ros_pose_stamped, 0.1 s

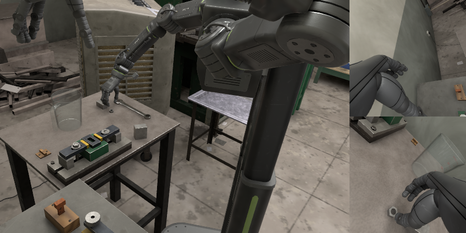R 528 -328 829, 0 0 -100, 52 86 0, 31, tips 13 18 104, 20 61 105, 5 61 105, -8 34 55, -18 33 50. L 333 423 1381, 0 0 -100, -100 0 0, 81, tips 13 10 103, 18 -89 104, 3 -90 105, -11 -90 102, -24 -88 86. Base. Camera 83 873 1548, 10 -85 -52, -98 -17 8
right_pose: {position: {x: 0.5280, y: -0.3279, z: 0.8290}, orientation: {x: -0.269, y: -0.963, z: 0.000, w: 0.000}}
right_gripper: {position: 0.0307}
right_thumb: {thumb_x: 0.0130, thumb_y: 0.0177, thumb_z: 0.1042}
right_index: {index_x: 0.0200, index_y: 0.0607, index_z: 0.1053}
right_middle: {middle_x: 0.0052, middle_y: 0.0614, middle_z: 0.1050}
right_ring: {ring_x: -0.0081, ring_y: 0.0335, ring_z: 0.0553}
right_little: {little_x: -0.0181, little_y: 0.0329, little_z: 0.0500}
left_pose: {position: {x: 0.3329, y: 0.4232, z: 1.3805}, orientation: {x: 0.707, y: -0.707, z: 0.000, w: 0.001}}
left_gripper: {position: 0.0806}
left_thumb: {thumb_x: 0.0126, thumb_y: 0.0104, thumb_z: 0.1033}
left_index: {index_x: 0.0177, index_y: -0.0891, index_z: 0.1042}
left_middle: {middle_x: 0.0034, middle_y: -0.0896, middle_z: 0.1052}
left_ring: {ring_x: -0.0105, ring_y: -0.0901, ring_z: 0.1021}
left_little: {little_x: -0.0236, little_y: -0.0879, little_z: 0.0857}
base: {forward: 0.0000, left: 0.0000, turn_left: 0.000}

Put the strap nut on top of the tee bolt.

right_pose: {position: {x: 0.5273, y: -0.3290, z: 0.8053}, orientation: {x: -0.285, y: -0.958, z: 0.000, w: 0.001}}
right_gripper: {position: 0.0296}
right_thumb: {thumb_x: 0.0130, thumb_y: 0.0187, thumb_z: 0.1042}
right_index: {index_x: 0.0200, index_y: 0.0603, index_z: 0.1053}
right_middle: {middle_x: 0.0052, middle_y: 0.0604, middle_z: 0.1050}
right_ring: {ring_x: -0.0091, ring_y: 0.0336, ring_z: 0.0555}
right_little: {little_x: -0.0173, little_y: 0.0329, little_z: 0.0501}
left_pose: {position: {x: 0.3330, y: 0.4231, z: 1.3806}, orientation: {x: 0.707, y: -0.707, z: 0.000, w: 0.002}}
